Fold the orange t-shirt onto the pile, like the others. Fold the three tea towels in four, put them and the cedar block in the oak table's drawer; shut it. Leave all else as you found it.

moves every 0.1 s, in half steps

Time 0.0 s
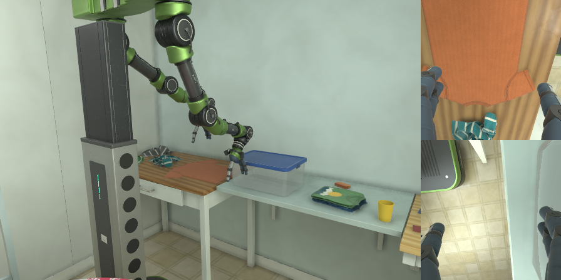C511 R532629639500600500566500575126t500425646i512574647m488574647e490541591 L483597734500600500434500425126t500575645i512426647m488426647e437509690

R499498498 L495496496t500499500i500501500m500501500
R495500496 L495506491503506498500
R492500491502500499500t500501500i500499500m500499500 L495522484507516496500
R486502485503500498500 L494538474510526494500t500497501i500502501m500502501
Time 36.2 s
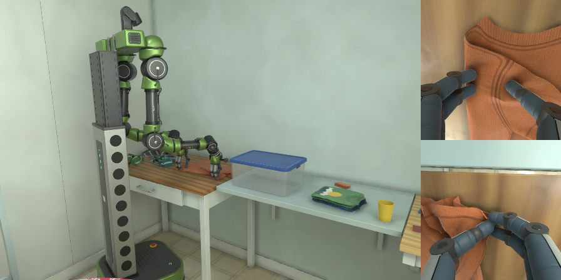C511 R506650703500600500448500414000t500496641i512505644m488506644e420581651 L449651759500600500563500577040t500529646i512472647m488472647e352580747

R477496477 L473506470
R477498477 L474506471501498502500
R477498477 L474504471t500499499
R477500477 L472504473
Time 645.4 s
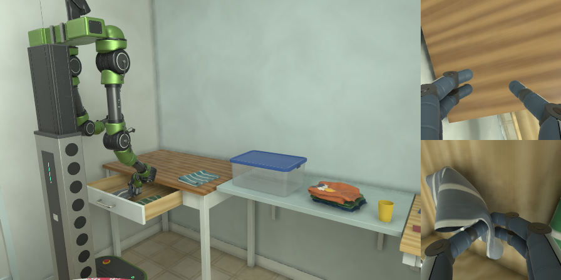C511 R374674700460586532568551447003t500488643i512507643m488509644e383573619 L348622796515594531550520416050t500534646i512467647m488467647e304571711

R501502497501514502500
R501506495502528503500
R502508492503538505500
R502508492505542504500
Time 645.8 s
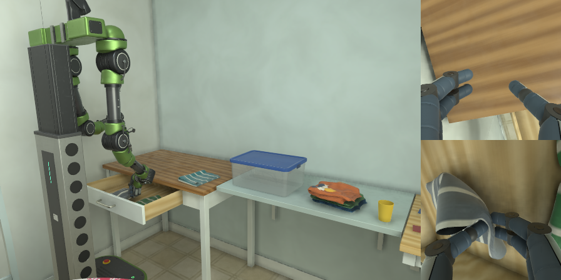C511 R375675700463585537560553440003t500488643i512507643m488509644e381573616 L348622796515594531550520416050t500534646i512467647m488467647e304571711

R503508493505542504500
R503508493507544503500
R503508493507544503500
R502506492507544503500
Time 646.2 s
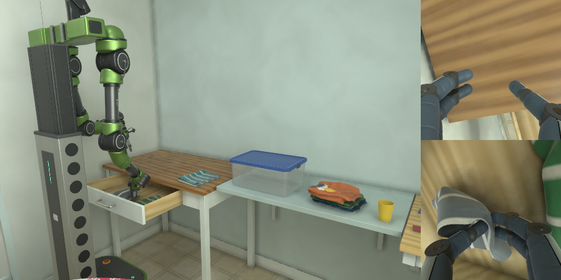C511 R375676699471583548543556429003t500488643i512507643m488509644e380572610 L348622796515594531550520416050t500534646i512467647m488467647e304571711

R504506491507542503500
R504506491505538501500
R503506493503526501500
R501504495
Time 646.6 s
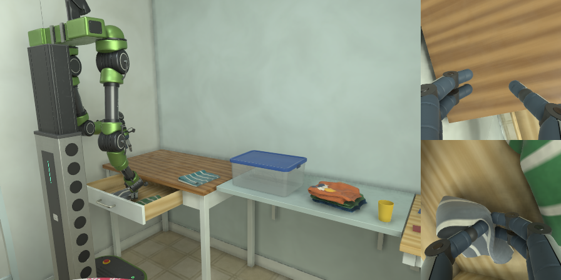C511 R376677698481581555527558423003t500488643i512507643m488509644e381572606 L348622796515594531550520416050t500534646i512467647m488467647e304571711

R501500497
hold
hold
hold
hold
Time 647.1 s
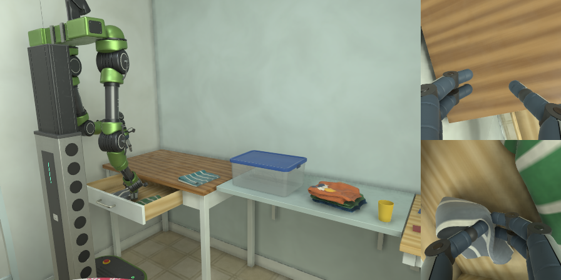C511 R376677698482581556525558423003t500488643i512507643m488509644e381571605 L348622796515594531550520416050t500534646i512467647m488467647e304571712

R503498498496488498500t500519491i500490496m500488495
R507498496491476496500t500508497i500498500m500497499
R509498495484468493500t500496501i500508503m500507502
R510500494479466492500t500492502i500511503m500510502
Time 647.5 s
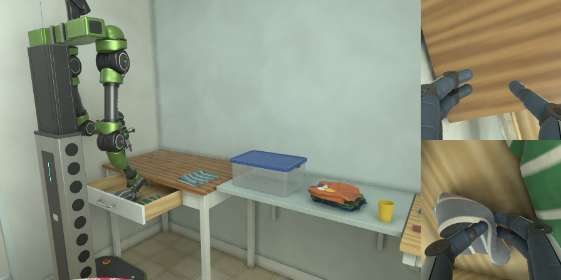C511 R377677698478584549536554424008t500486644i512511645m488513645e379572606 L348622796515594531550520416050t500534646i512467647m488467647e304571711

R509498495474466488500t500489502i500514502m500512502
R508496498471468482500t500492501i500508501m500507501
R507496496467472480500t500494500i500506500m500506500
R506494499465476477500t500496500i500504500m500504500
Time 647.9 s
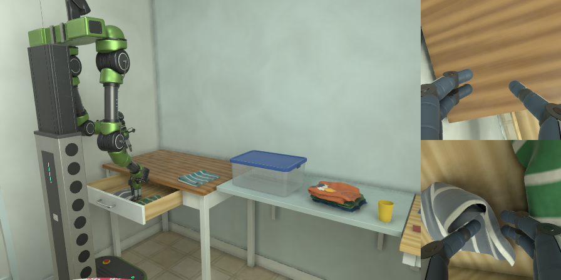C511 R378677697478592533552540424027t500477645i512521647m488521646e379572608 L348622796515594531550520416050t500534646i512467647m488467647e304571711

R506494499463482473500t500496500i500505500m500505500
R507492500464486470500t500496500i500505500
R506492499463492469500t500493500i500507500m500506500
R508490498463496469500t500496500i500504500m500504500
